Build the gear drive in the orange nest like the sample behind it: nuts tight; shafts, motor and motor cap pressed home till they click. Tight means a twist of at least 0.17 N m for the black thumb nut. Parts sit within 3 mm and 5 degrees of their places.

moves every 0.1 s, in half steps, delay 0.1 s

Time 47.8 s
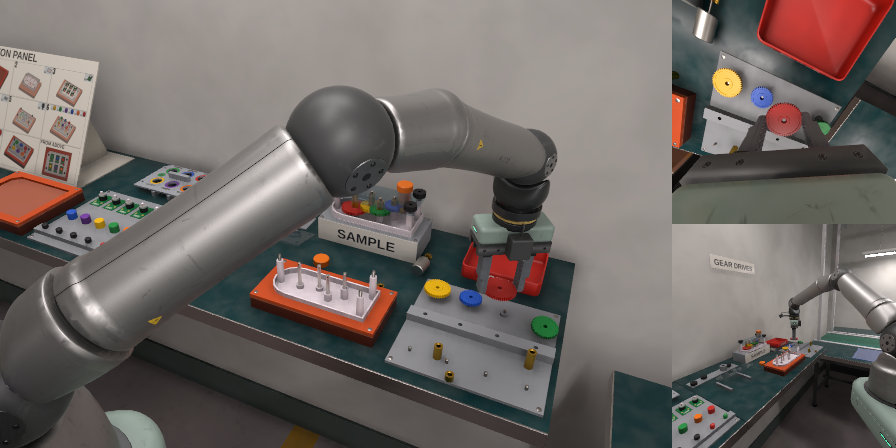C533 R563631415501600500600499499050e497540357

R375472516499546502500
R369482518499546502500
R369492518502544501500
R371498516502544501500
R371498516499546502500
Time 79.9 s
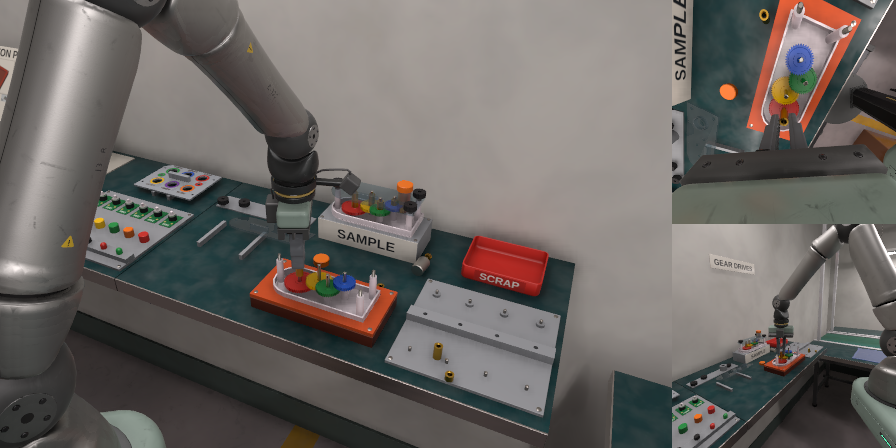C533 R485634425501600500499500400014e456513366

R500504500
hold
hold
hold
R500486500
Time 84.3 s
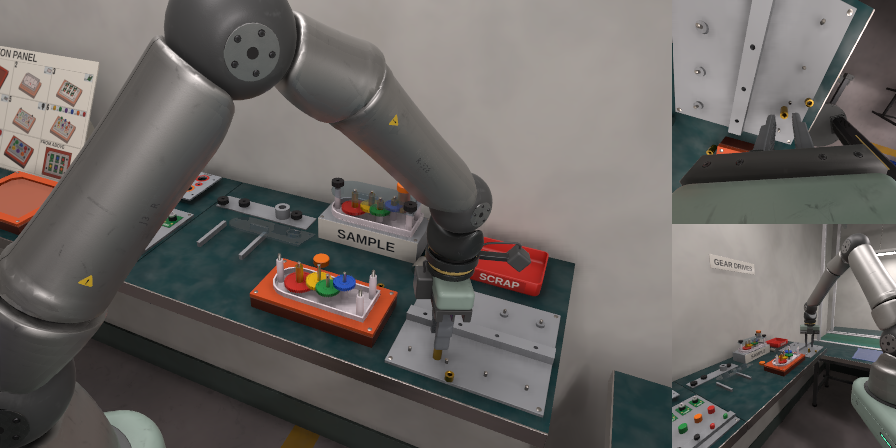C533 R539640390500600500499500400023e481523353

R500524500
R500520500
R500510500
R500508500
R500508500
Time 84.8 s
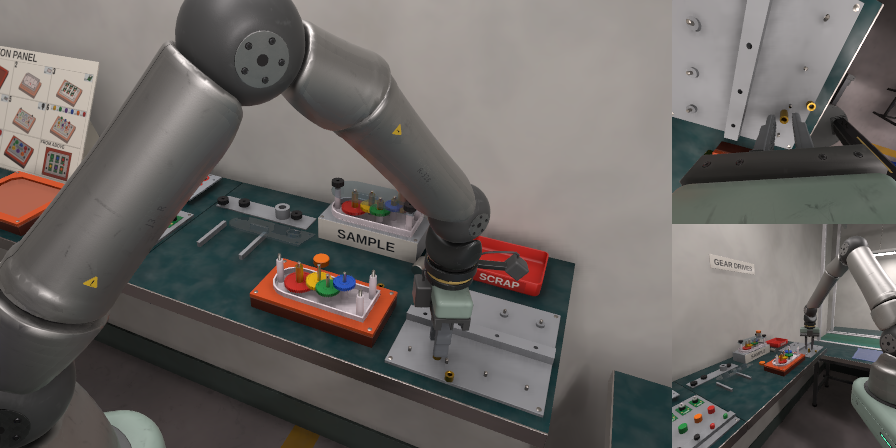C533 R540644390500600500499500400023e483525354

R500506500
hold
hold
R500500500500500500477
hold
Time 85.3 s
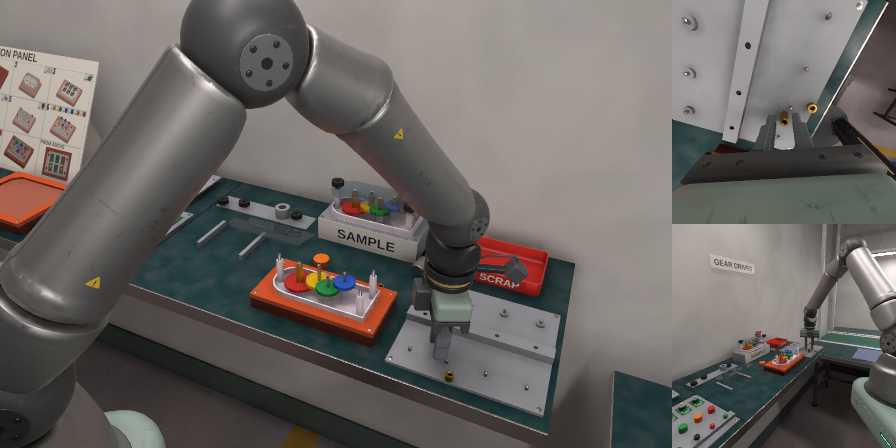C533 R540645390500600500499500400023e483525355

hold
hold
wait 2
R500480500
R496456502
R480430515
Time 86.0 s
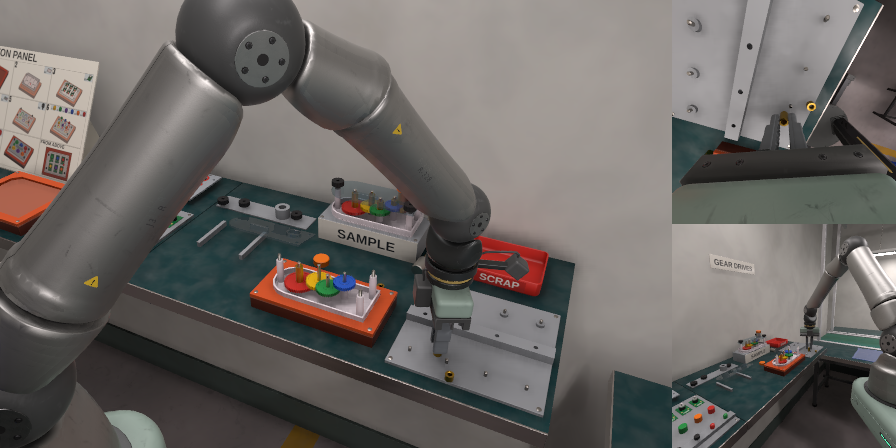C533 R539640390500600500499500400012e481523354

R457416531
R428426553
R408448568e439466504
R399468574
R398480576
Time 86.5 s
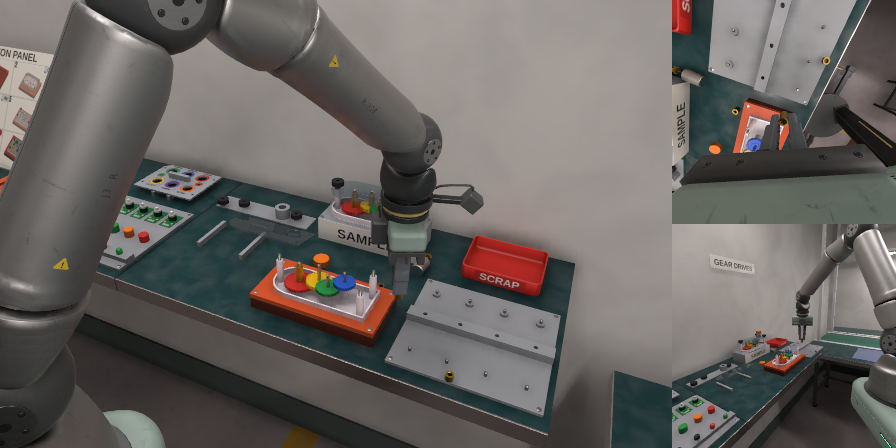C533 R519623405500600500499500400012e464513355

R395490579
R398496576
R418506560
R445514542
R474510521
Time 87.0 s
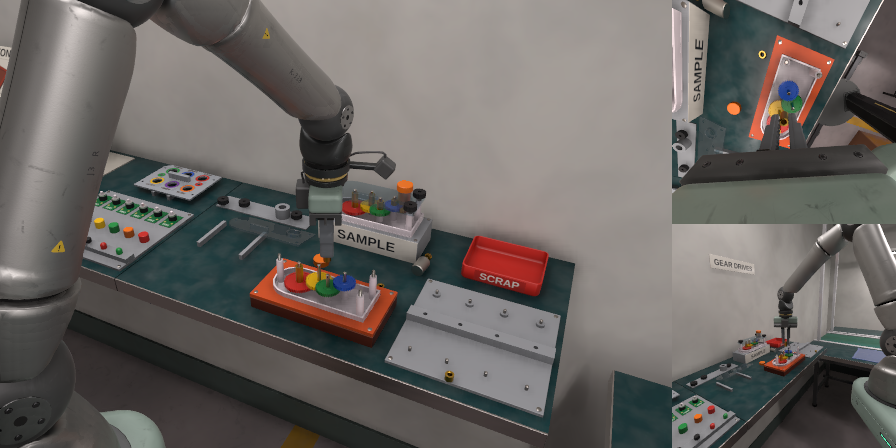C533 R495624423500600500499500400012e455512361

R491502506
hold
hold
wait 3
R503500499
hold
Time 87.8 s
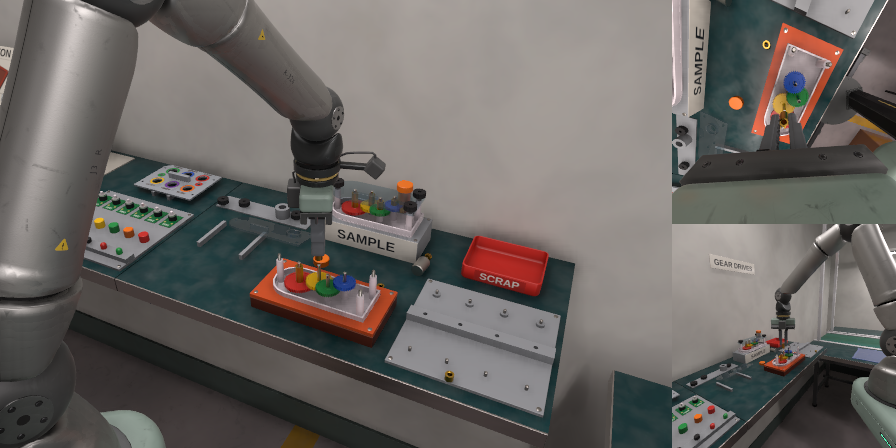C533 R494624423500600500499500400012e455512362

hold
hold
R498508499500500500508
R498516499501500498500
R500518500
R500518500
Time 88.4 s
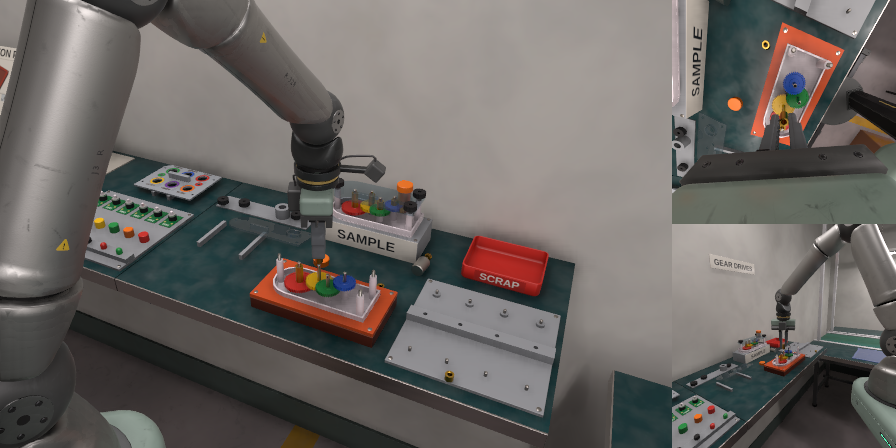C533 R494626423500600500499501400013e456512362

R500526500
R500534500
R500532500
R500524500500500500510
R500514500500500500506
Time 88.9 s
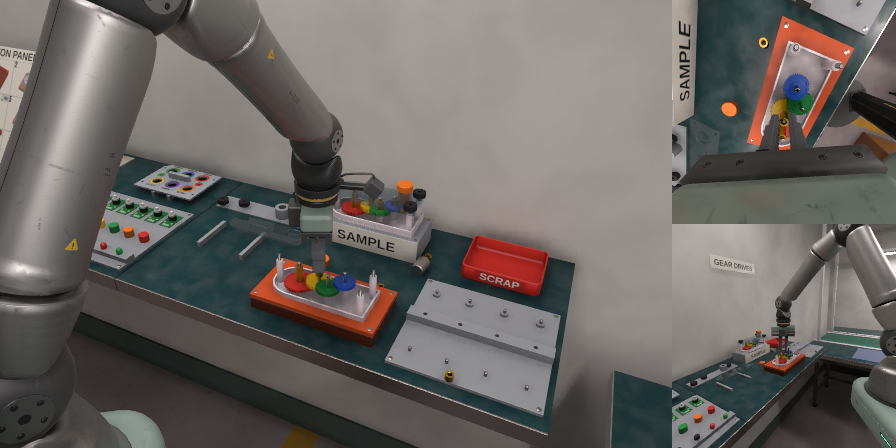C533 R494634423500600500499500400013e459515366

Re507502497
hold
hold
hold
R500476500
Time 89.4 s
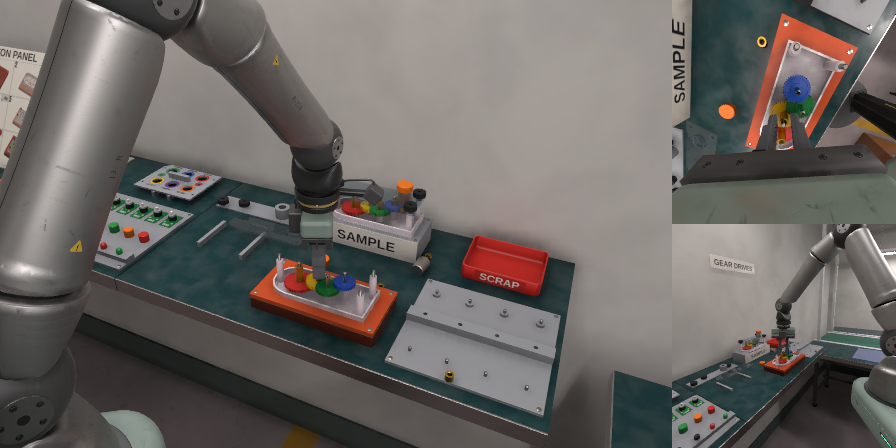C533 R494635423500600500499500400019e460515366

R504454501500496500504
R530452506500472500500
R562466516500446500500
R587494518500434500500
R591520519500430500500
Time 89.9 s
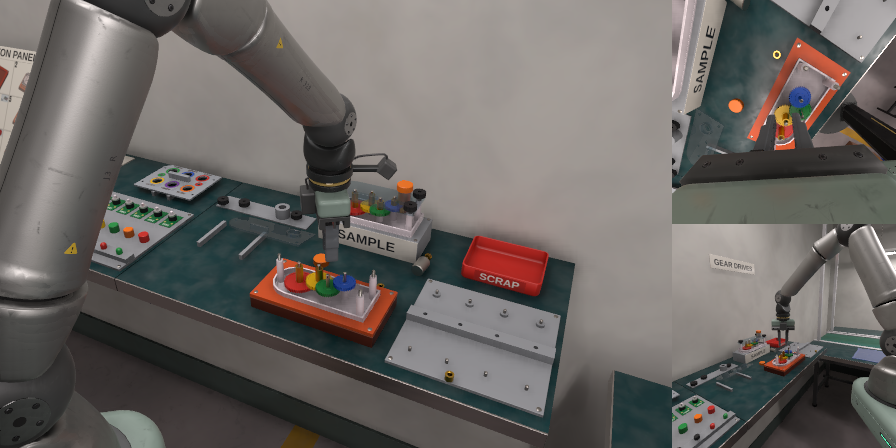C533 R503625425500600501527500404023e464516363

R582550517498428499500e581554516
R563570514498430499500
R538570509500442500500
R517558504500458500500
R504532501501478498500
